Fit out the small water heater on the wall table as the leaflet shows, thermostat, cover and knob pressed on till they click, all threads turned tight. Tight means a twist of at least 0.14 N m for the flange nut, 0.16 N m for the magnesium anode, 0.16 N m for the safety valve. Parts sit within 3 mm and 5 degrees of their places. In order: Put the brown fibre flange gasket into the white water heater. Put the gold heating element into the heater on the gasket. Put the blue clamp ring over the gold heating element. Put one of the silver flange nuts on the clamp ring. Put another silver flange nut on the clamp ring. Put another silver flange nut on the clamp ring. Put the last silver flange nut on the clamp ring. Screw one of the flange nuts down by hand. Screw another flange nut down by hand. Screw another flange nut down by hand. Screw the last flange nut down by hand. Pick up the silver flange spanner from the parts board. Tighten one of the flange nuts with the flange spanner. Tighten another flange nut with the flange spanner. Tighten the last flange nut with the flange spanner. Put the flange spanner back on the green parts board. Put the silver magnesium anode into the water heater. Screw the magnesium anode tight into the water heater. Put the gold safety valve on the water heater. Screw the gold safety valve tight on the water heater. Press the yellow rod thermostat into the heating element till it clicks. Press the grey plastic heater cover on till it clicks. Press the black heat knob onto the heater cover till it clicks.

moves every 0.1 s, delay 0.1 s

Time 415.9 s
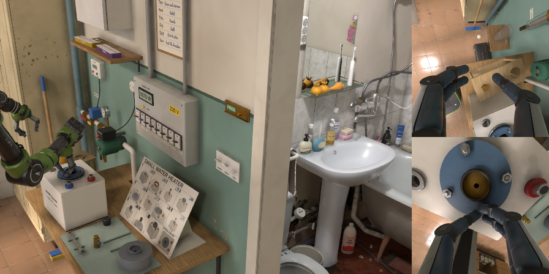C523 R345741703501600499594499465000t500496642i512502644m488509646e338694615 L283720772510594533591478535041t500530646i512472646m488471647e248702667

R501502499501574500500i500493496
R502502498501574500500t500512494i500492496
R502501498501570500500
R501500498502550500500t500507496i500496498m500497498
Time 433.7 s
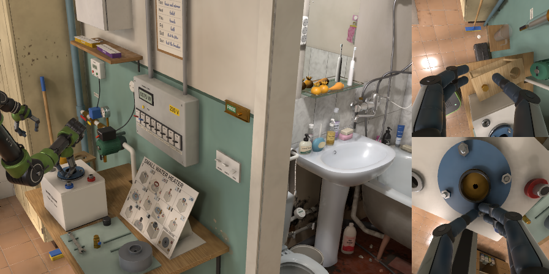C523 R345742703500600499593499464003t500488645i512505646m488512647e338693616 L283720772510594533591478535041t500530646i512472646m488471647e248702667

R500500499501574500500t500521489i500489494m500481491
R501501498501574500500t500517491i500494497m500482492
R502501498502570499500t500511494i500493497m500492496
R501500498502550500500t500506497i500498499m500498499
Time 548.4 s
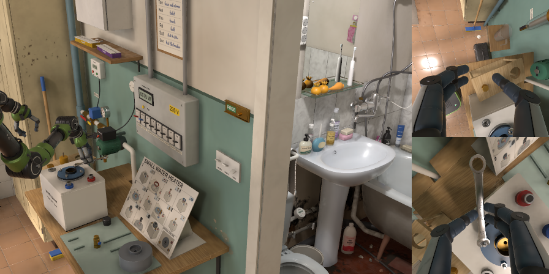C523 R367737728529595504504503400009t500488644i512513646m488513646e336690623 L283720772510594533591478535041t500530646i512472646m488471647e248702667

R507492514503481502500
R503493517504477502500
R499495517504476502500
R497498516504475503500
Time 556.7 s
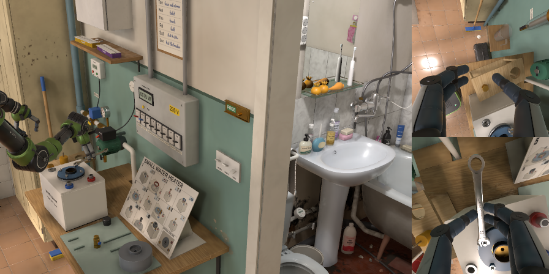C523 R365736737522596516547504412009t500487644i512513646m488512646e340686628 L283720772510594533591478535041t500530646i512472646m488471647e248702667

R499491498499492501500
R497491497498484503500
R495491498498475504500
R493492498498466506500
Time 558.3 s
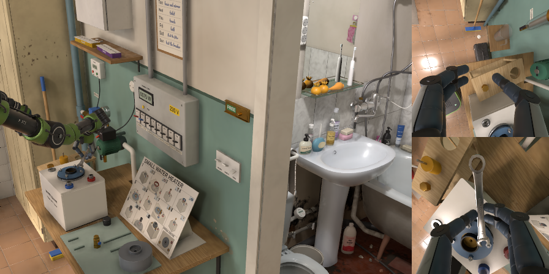C523 R359735736487597522599514496009t500487644i512513646m488512646e353668643 L283720772510594533591478535041t500530646i512472646m488471647e248702667

hold
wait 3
R501501496501500500500
R503502495502500500500
R504503493
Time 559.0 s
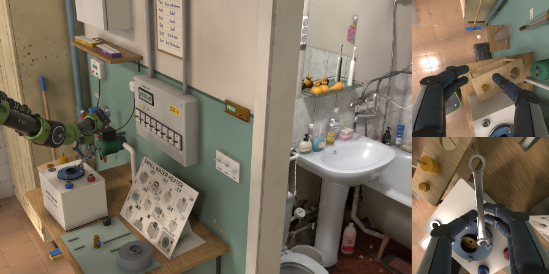C523 R359736736487597522599514496009t500487644i512513646m488512646e353668644 L283720772510594533591478535041t500530646i512472646m488471647e248702667

R503502493
R500501493501497499500
R497500495501495498500
R494498496501493498500
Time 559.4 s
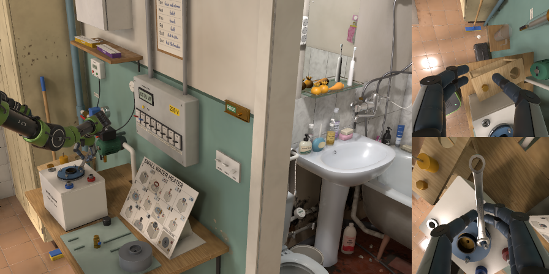C523 R360737735487596524599514498009t500487644i512513646m488512646e353670642 L283720772510594533591478535041t500530646i512472646m488471647e248702667

R493497496501493498500
R492497496501492498500
R492498496502491497500
R492498496502490497500
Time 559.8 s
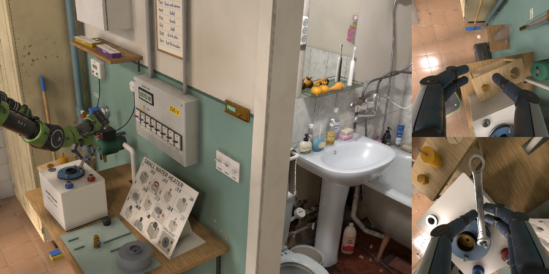C523 R358737734487596524599511506009t500487644i512513646m488512646e352670642 L283720772510594533591478535041t500530646i512472646m488471647e248702667

R492498496502490497500
R492498496502490497500
R492498496502489497500
R492498496502489497500
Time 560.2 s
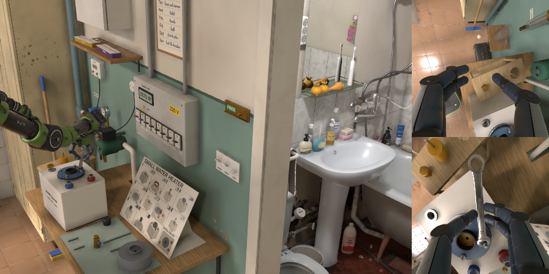C523 R355737734488596525598508517009t500487644i512513646m488512646e351671642 L283720772510594533591478535041t500530646i512472646m488471647e248702667

R493498495501490498500
R494499494501490498500
R496499492501491498500
hold
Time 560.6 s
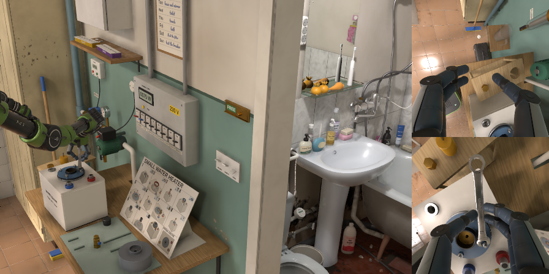C523 R353737733488596525596505529009t500487644i512513646m488512646e350671642 L283720772510594533591478535041t500530646i512472646m488471647e248702667

R498499495501497499500
hold
hold
R500499498
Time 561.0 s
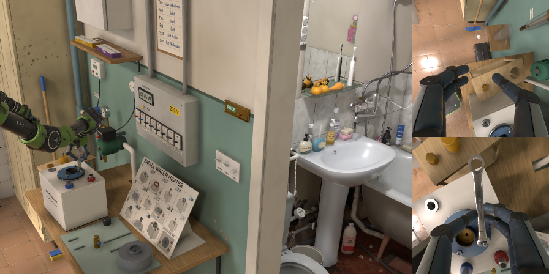C523 R352737732488596525594503533009t500487644i512513646m488512646e349672641 L283720772510594533591478535041t500530646i512472646m488471647e248702667

hold
R502500496
R504501493
R505501492
R503500493
hold
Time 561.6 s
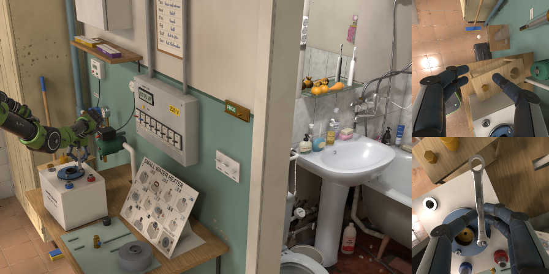C523 R353737731488596525595503532009t500487644i512513646m488512646e349673640 L283720772510594533591478535041t500530646i512472646m488471647e248702667

R500499497
hold
hold
R505499499500508500500
R509499500500516500500
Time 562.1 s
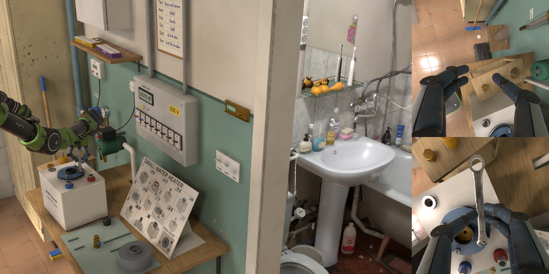C523 R354737730488596525595503532009t500487644i512513646m488512646e349673640 L283720772510594533591478535041t500530646i512472646m488471647e248702667

R513499500500523500500
R514498500501524500500t500512495i500492497m500490496
R511498499501518500500
hold
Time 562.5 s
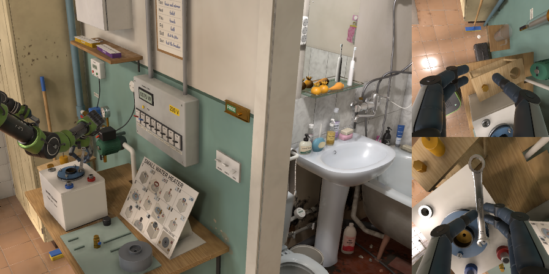C523 R357737731493596527599503513009t500487644i512513646m488512646e349677636 L283720772510594533591478535041t500530646i512472646m488471647e248702667

R502499498500504500500
hold
hold
hold
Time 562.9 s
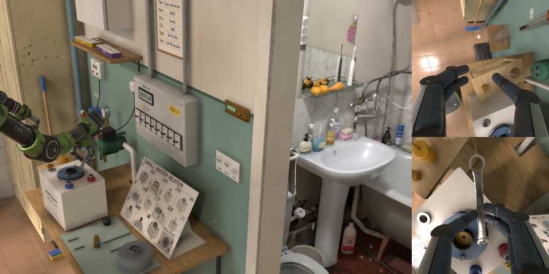C523 R359737731496596527600503504008t500487644i512513646m488512646e349679635 L283720772510594533591478535041t500530646i512472646m488471647e248702667

hold
hold
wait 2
R505499498500508500500
R510499498500517500500
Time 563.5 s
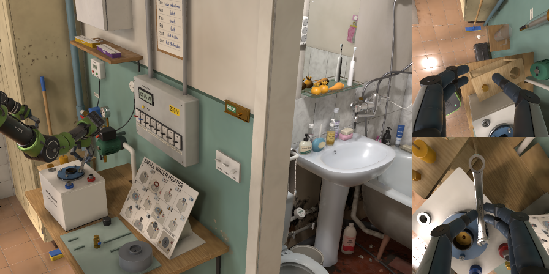C523 R359737731496596527600503504008t500487644i512513646m488512646e349679635 L283720772510594533591478535041t500530646i512472646m488471647e248702667

R514499497500523500500
R515499496501526500500
R515499494501526500500
R514499494501525500500
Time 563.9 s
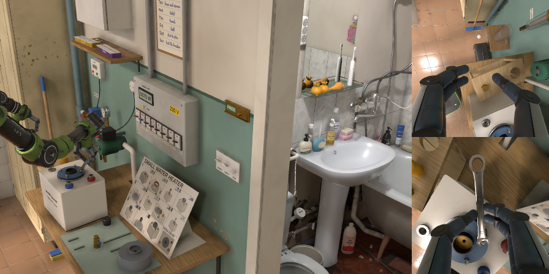C523 R363737730502596527598503480008t500487644i512513646m488512646e348682631 L283720772510594533591478535041t500530646i512472646m488471647e248702667

R510498495500518500500
R505499496500511500500
hold
hold
